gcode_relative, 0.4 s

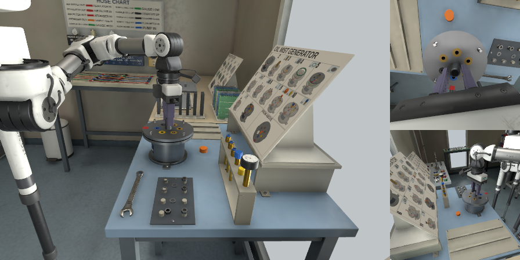R 590 73 981, 0 0 -100, 13 -99 0, 30. Camera 485 -579 1237, 26 88 -40, 96 -26 5

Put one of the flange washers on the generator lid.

G91 G1 X-1.0 Y-20.0 Z30.8
